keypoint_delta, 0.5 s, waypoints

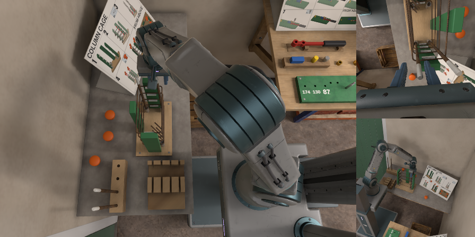R -54 721 371, 0 100 0, -100 0 -2, 36. Base. Camera 1028, 1 95 31, 100 -2 0

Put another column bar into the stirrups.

R474442443498501500498501499 B500500500
